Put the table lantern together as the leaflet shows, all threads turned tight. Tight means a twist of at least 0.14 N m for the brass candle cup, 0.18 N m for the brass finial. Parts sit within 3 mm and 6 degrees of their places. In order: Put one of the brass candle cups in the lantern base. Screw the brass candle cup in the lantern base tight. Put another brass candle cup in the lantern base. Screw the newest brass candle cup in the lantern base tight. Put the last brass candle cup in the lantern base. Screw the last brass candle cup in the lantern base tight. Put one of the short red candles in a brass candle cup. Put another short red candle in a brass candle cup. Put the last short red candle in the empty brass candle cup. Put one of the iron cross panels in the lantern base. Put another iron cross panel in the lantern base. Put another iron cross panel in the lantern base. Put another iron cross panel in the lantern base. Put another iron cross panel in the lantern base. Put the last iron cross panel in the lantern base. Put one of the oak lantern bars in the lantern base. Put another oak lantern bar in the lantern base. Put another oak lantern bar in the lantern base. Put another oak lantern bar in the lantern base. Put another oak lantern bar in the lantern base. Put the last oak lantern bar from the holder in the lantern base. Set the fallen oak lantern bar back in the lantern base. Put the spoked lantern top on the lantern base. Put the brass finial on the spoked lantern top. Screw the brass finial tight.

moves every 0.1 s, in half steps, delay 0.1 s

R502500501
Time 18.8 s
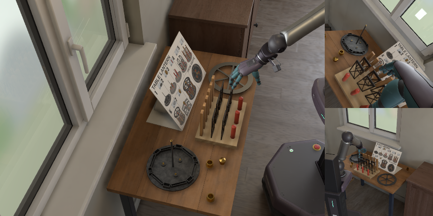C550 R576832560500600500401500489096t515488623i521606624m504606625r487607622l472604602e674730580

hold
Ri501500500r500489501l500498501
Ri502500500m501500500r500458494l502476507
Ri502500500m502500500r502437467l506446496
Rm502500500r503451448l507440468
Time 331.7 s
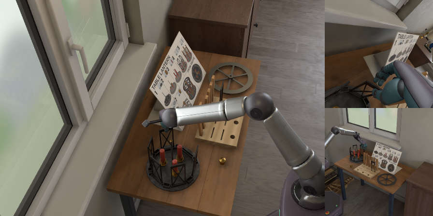C550 R486861526502600501480500598013t515533625i524561625m507560625r490540566l479539559e571771477

R503478499
R503474499
R502478501
R502486501
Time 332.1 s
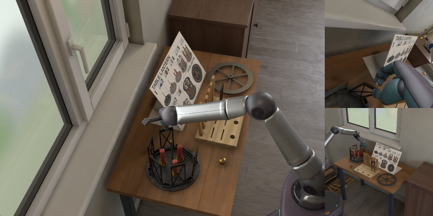C550 R487857525502600501480500598013t515533625i524561625m507560625r490540566l479539559e572770477

hold
hold
hold
R510486491500492500500t500488499i499512500m499512500
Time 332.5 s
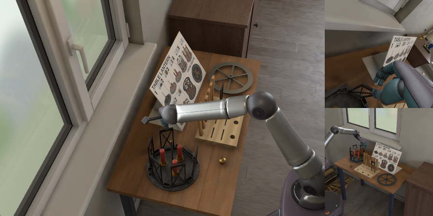C550 R487856526503600501480500598013t515533625i524561625m507560625r490540566l479539559e573769477

R520474480500478500500t500484499i499515500m499516500
R546472453499452502500t500487500e577442495
R571482426499426502500e611426491
R594492405499406502500e633424488
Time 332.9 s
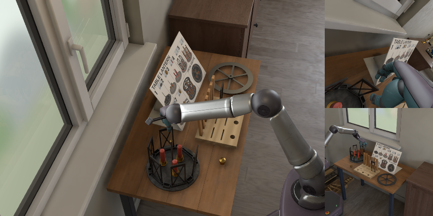C550 R489853522502600501468500595040t515519624i523574625m506575625r490540566l479539559e578764476

R601498397497396501500
R598502400497400501500
R589506407497406501500
R570514428497426501500
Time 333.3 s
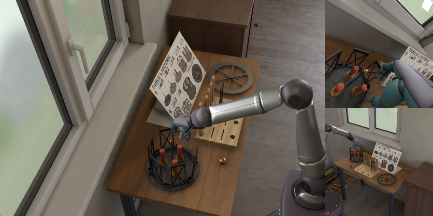C550 R506852506501600501421500561044t515517624i523576625m506576625r490540566l479539559e602752474

R548524452497448501500e558510539
R525522473497470501500e527510530
R511514487
hold
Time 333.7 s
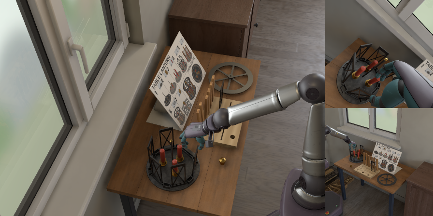C550 R515855496500600501404500529044t515517624i523576625m506576625r490540566l479539559e614752479

hold
hold
hold
hold
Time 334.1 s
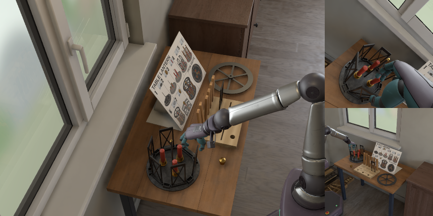C550 R516856495500600500404500527044t515517624i523576625m506576625r490540566l479539559e614753480

R503516499t500506500i500496500m500496500
R502532501
R503538499t500506500i500496500m500496500
R500528500t500505500i500496500m500496500
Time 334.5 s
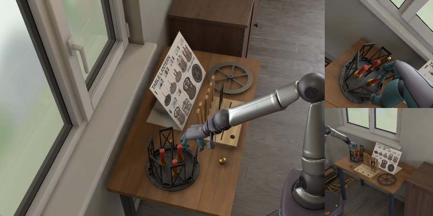C550 R516858495500600500404500527037t515521625i523573625m506573625r490540566l479539559e612753480

R501514498t500504500i500496500m500496500
R502506501t500504500i500496500m500496500
Rt500504500i500496500m500496500
Rt500505500i500496500m500496500
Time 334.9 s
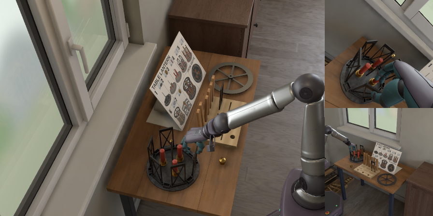C550 R516862495500600500404500528027t515527625i523568625m506569625r490540566l479539559e609753480

Rt500505500i500496500m500496500
Rt500504500i500496500m500496500
Rt500505500i500496500m501496500
Rt500505500i500495500m501496500
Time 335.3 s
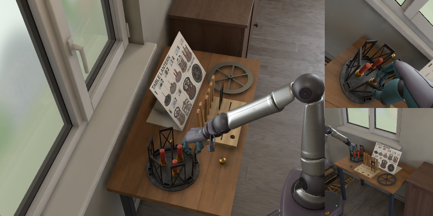C550 R516863495500600500404500528016t515532625i523563625m506564625r490540566l479539559e609753480

Rt500505500i500495500m500496500
Rt500505500i500495500m500496500
Rt500505500i500495500m500496500
Rt500505500i500495500m500496500
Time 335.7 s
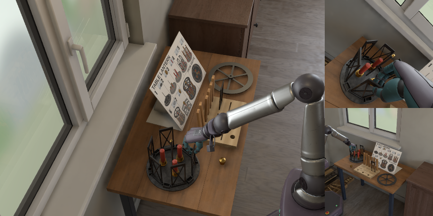C550 R516863495500600500404500528005t515538625i523557625m506558625r490540566l479539559e609753480

Rt500500499i500500499m500495500
Rt500505498i500498499m500499499
Rt500510497i499496499m500499499r500501498l500500499
Rt500512497i499495499r500500497l501500497
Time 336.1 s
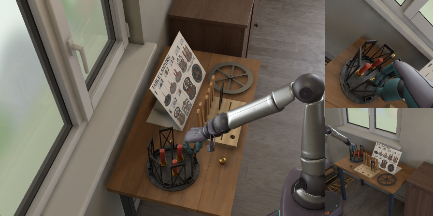C550 R516863495500600500404500528003t515538625i524556625m507555625r490540566l479539559e609753480

Rt500510497m499497498r500500497
Rt501509497r500500497l501500497
Rr500500497
Rt501506498i499496498m500497499r500500498
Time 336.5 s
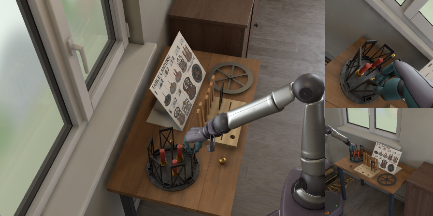C550 R516863495500600500404500528001t515540625i524556626m506556625r490540561l479539556e609753480

Rt500502500i500499500m500499500r500500501l500500501
Rt500499500i500501500m500501500
Rt500497500i500503500m500504500
Rt500495500i500505500m500505500
Rt500493499i500505499m500505500r500500502l500500502
Rt500496499i500502499m500501500
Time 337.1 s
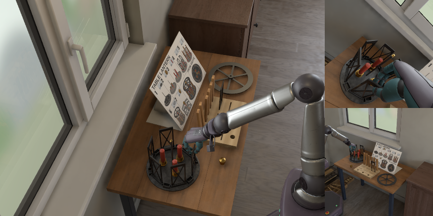C550 R516863495500600500404500528010t515536625i524560626m506561625r491540562l479539557e609753480

Rm500499500r500500502
Rr500500502l500500501
Rl500500501
hold
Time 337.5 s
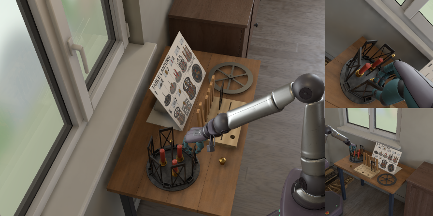C550 R516863495500600500404500528013t515533624i524561625m506561625r491540565l479539559e609753480

R503496499
R503494499
R503492499
R501490498
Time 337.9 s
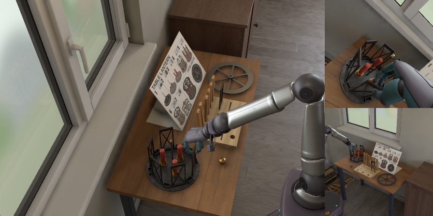C550 R516862495500600500404500528013t515533624i524561625m506561625r491540566l479539559e610753480

R500488500
R500488500
R502486501
R503482499
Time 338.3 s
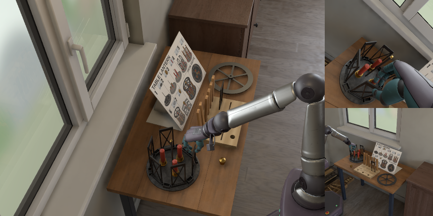C550 R516860495500600500404500528013t515533624i524561625m506561625r491540566l479539559e611753480

R503476499
R503474499
R503480499
hold
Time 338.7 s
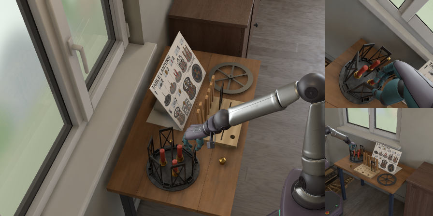C550 R516857495500600500404500528013t515533624i524561625m506561625r491540566l479539559e613753480

hold
hold
R505488504t500496500i500503500m500504500
R508474514
R521456546
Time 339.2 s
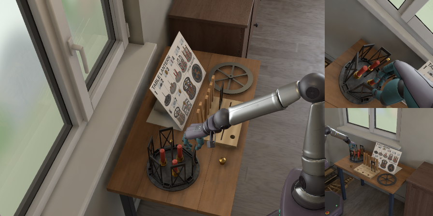C550 R516856495500600500404500528015t515532624i524562625m506562625r491540566l479539559e614752480

R537448583e573524545
R551458618
R560476640
R564492648
